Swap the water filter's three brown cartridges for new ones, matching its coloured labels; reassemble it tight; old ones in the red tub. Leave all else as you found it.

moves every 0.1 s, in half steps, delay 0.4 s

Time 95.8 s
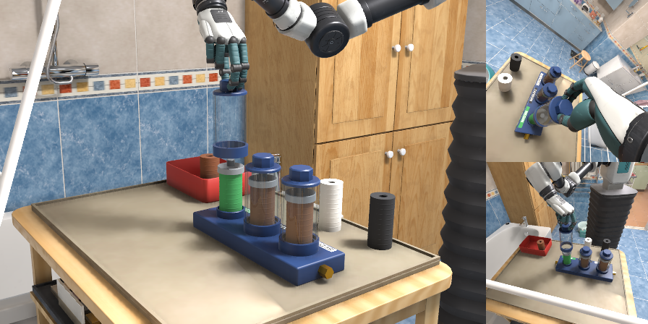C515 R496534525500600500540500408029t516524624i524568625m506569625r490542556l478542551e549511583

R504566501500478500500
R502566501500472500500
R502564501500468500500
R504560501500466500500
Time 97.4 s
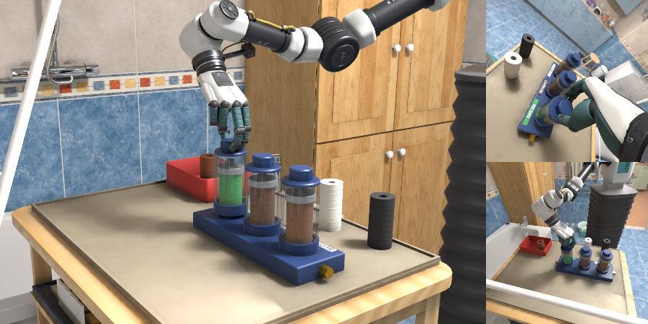C515 R496564525499600500537501407029t516524624i524568625m507569625r490542556l478542551e554522585

R505498497500592500500
R503498497500592500500
R503500497500598500500
R503500497498606500500
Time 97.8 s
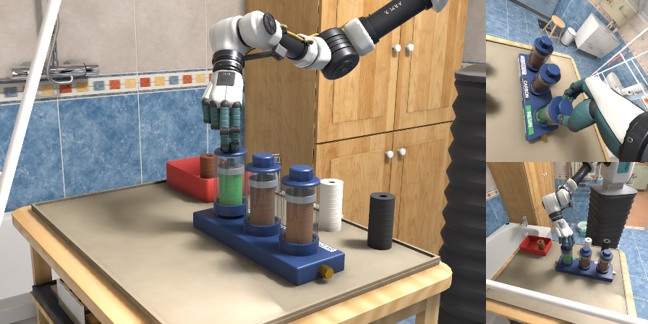C515 R497564525498600500476500403029t515524624i524568625m507569625r490542556l478542551e559527602

R503500497500614500500
R501500498500620500500
R501500498502622500500
R501500498502620500500
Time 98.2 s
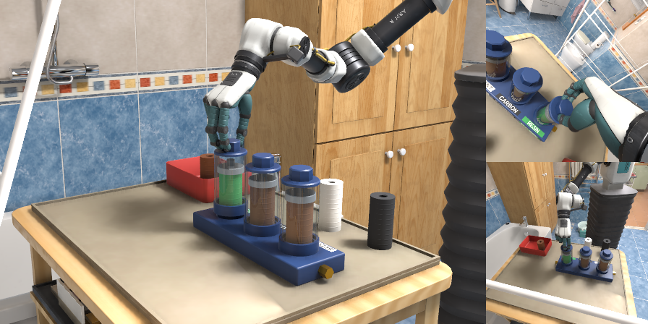C515 R496564525499600500421499439029t515524624i524568625m507569625r490542556l478542551e567537598

R502500500502620500500
R502500500502620500500
R504500499502610500500
R504500499502590501500
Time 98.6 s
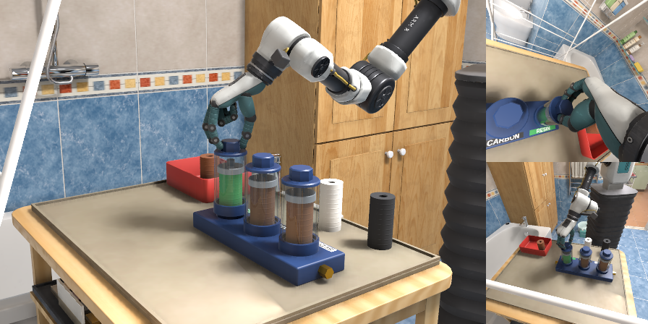C515 R496564525500600501401500517029t515524624i524568625m507569625r490542556l478542551e575543573

R504500499500560500500t502521494i499491497m499489496
R504500499500528500500t501500500i500499500m500499500
R504500501500506500500t501498500i500502500m500502500
R506498500500496500500t501496500i500504500m501503500
